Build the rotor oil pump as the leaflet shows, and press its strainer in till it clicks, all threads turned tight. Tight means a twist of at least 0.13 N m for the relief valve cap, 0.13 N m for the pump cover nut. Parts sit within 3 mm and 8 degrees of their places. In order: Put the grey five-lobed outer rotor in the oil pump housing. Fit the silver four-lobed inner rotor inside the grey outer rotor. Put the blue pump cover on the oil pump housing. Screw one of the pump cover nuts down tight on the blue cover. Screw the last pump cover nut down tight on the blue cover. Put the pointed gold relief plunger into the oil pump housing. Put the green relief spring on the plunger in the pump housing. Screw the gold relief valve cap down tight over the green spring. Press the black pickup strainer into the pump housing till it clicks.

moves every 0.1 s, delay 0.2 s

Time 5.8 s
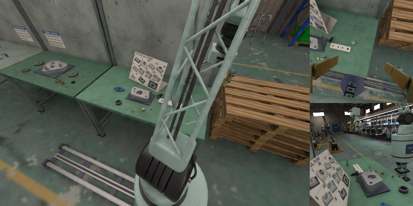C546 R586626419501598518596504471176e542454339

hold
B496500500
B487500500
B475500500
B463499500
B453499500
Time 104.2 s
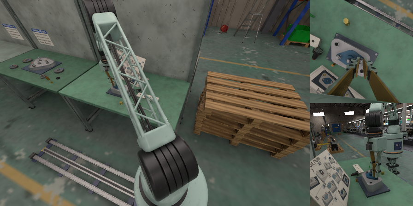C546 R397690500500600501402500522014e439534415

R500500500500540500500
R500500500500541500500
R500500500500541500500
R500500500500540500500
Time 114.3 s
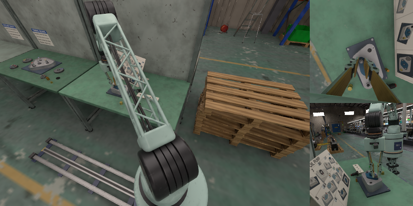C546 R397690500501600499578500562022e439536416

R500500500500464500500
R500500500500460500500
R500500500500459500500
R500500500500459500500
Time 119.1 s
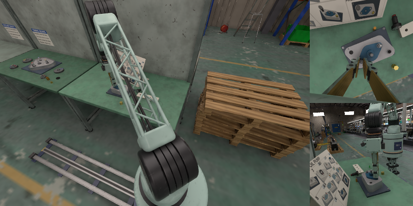C546 R397691500499600499552500414014e439535416

R500500500500541500500
R500500500500541500500
R500500500500541500500
R500500500500540500500
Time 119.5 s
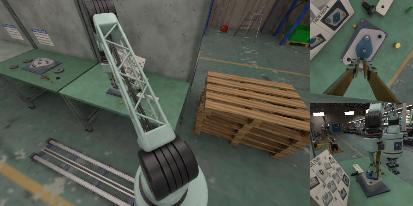C546 R397691500499600500492500400014e439535416

R500500500500540500500
R500500500500541500500
R500500500500541500500
R500500500500540500500
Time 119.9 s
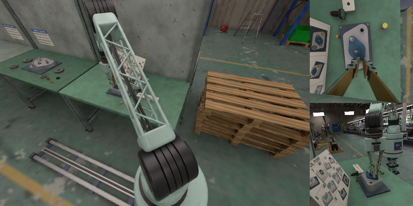C546 R397691500499600500436500424014e439535415

R500500500500540500500
R500500500500541500500
R500500500500541500500
R500500500500540500500
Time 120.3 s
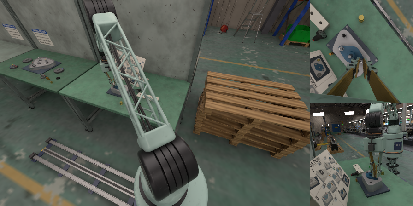C546 R397691500500600501403500476014e439535415

R500500500500540500500
R500500500500541500500
R500500500500541500500
R500500500500540500500
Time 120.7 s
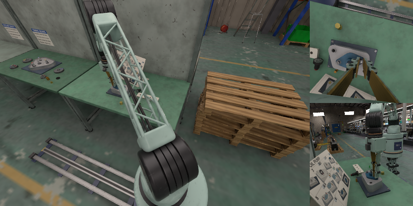C546 R397691500501600501410500544014e439535415

R500500500500540500500
R500500500500541500500
R500500500500541500500
R500500500500540500500
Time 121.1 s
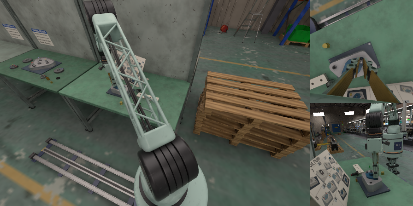C546 R397691500501600500453500588014e439535415

R500500500500540500500
R500500500500541500500
R500500500500541500500
R500500500500540500500
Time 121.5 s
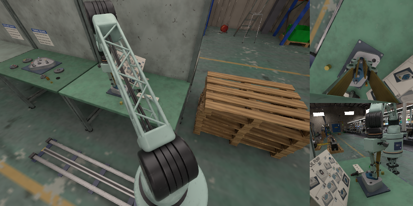C546 R397691500501600500505500600014e439536415

R500500500500540500500
R500500500501541500500
R500500500501533500510
R500500500500516500508
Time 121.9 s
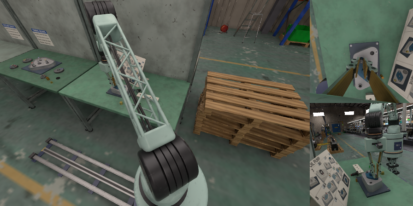C546 R397691500501600499563500578014e439536416

hold
hold
hold
hold
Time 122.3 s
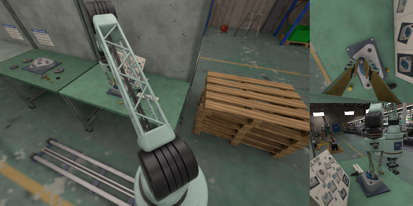C546 R397691500501600499579500562022e439536416

R500499500500492500500
R500499500500476500500
R500500500500464500500
R500501500500460500500
R500500500500459500500
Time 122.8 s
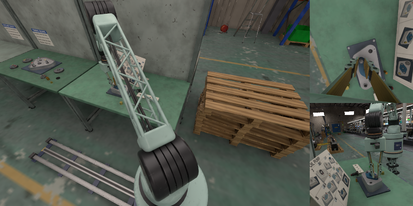C546 R397691500501600499567500574022e439536416

R500500500500459500500
R500500500500459500500
R500500500500460500500
R500500500500460500500
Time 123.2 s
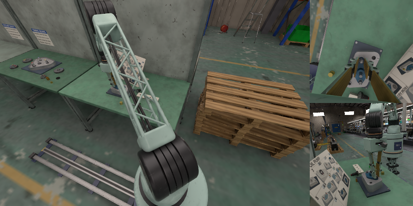C546 R397691500501600500511500599022e439536415

R500500500500460500500
R500500500500459500500
R500500500500459500500
R500500500500460500500
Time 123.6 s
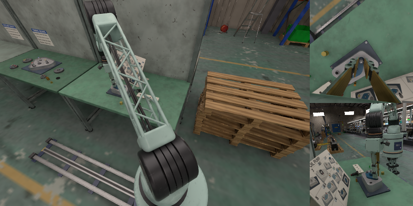C546 R397691500501600500451500587022e439535415

R500500500500460500500
R500499500500460500500
R500500500500459500500
R500500500500459500500
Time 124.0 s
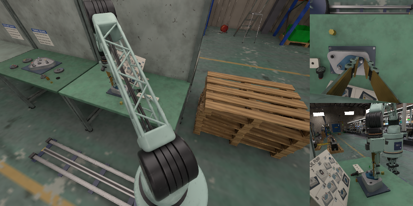C546 R397691500500600501409500542022e439535415

R500500500500460500500
R500499500500460500500
R500500500500460500500
R500500500500459500500
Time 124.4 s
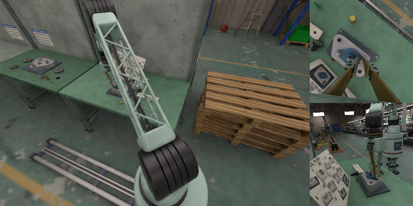C546 R397691500500600501402500481022e439535415

R500500500500459500500
R500500500500460500500
R500500500500460500500
R500500500500460500500
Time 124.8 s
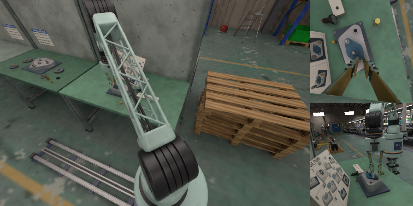C546 R397691500499600501431500427022e439535415

R500500500500459500500
R500500500500459500500
R500500500500460500500
R500500500500460500500
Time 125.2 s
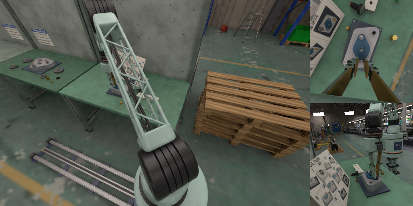C546 R397691500499600500494500400022e439535416

R500500500500459500500
R500501500500459500500
R501501500501460500500
R501500500501460500500
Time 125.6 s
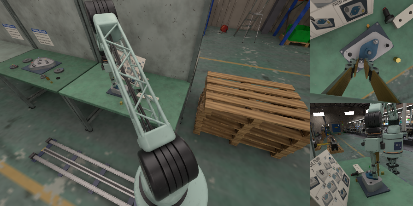C546 R397691500499600499547500412022e439535416

R500499500500461500500
R499500500500473500500
hold
R500500500500499500500
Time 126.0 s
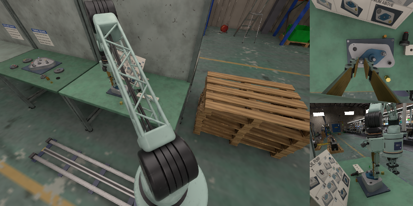C546 R397691500500600500589500455022e439535416

R500500500500500500478
R500500500
hold
hold
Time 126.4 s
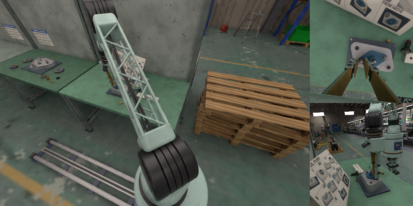C546 R397691500500600500593500464022e439535416

hold
hold
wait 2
R500500500500518500500
R500500500500535500500
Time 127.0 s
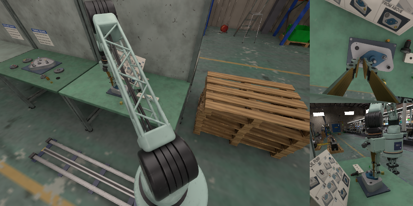C546 R397691500500600500593500464014e439535416

R500500500500540500500
R500500500500540500500
R500500500500540500500
R500500500500540500500
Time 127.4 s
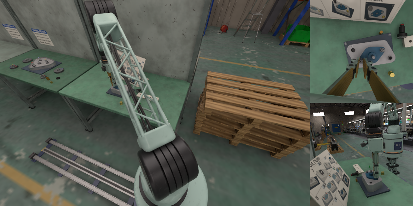C546 R397691500500600500570500429014e439535416

R500500500500540500500
R500500500500540500500
R500500500500540500500
R500500500500540500500
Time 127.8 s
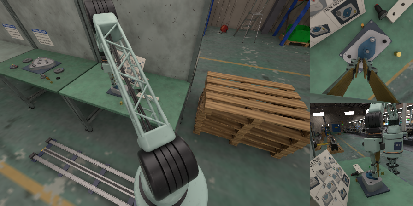C546 R397691500500600500516500401014e439535415

R500500500500540500500
R500500500500540500500
R500500500500540500500
R500500500500540500500
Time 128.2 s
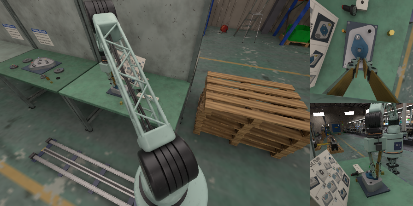C546 R397691500500600500456500410014e439535415

R500500500500540500500
R500500499500541500500
R500500499500541500500
R500500499500540500500
